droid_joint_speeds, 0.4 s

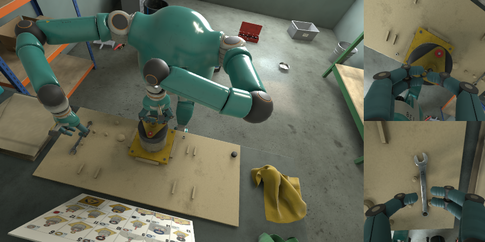R joints 78 80 -62 111 -92 82 -41, 460 -302 54, 0 1 -100, 1 -100 -1, 22, tips 0 -20 130, 12 19 131, -12 19 131. L joints 110 43 -64 112 -79 98 30, 387 21 191, -1 1 -100, 44 -90 -1, 5, tips 0 13 129, 12 -9 130, -12 -8 130. Torso joints 429. Base. Camera 774 139 766, -59 -4 -81, -23 97 12

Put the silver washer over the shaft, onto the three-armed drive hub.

[0.00, 0.00, 0.00, 0.00, 0.00, 0.00, 0.00, 0.82, 0.000, 0.000, 0.000, 0.000, 0.000, 0.000, 0.000, 0.000, 0.000, 0.02, -0.08, -0.04, -0.08, -0.03, -0.02, 0.00, 1.00, 0.000, 0.000, 0.000, 0.000, 0.000, 0.000, 0.000, 0.000, 0.000, 0.000, 0.000, 0.000, 0.000]
